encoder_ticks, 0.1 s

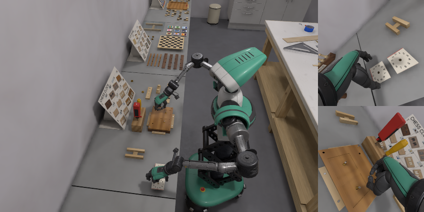R joints 95 52 -97 118 60 -55 45, 484 -86 948, 1 -1 -100, 86 50 0, 0, tips 17 35 106, 19 54 108, 7 44 68, -10 41 61, -21 40 55. L joints 60 106 -69 113 85 -38 14, 424 476 944, 0 0 -100, -100 0 0, 84, tips 15 3 125, 24 -96 125, 6 -96 125, -10 -40 66, -21 -39 60. Torso joints 268. Base. Camera 334 1166 2155, 9 -73 -68, -99 -13 1
3131,2644,944,3392,2731,1417,2560,0,17,35,106,19,54,108,7,44,68,-10,41,61,-21,40,55,2728,3250,1267,3335,3009,1618,2206,84,15,3,125,24,-96,125,6,-96,125,-10,-40,66,-21,-39,60,268,0,0,2048

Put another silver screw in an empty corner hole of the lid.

3122,2542,937,3428,2656,1356,2703,0,17,37,105,19,51,106,7,44,68,-10,41,61,-21,41,55,2728,3250,1267,3335,3009,1620,2206,83,15,2,125,24,-96,125,6,-95,125,-10,-40,65,-21,-39,60,268,0,0,2048
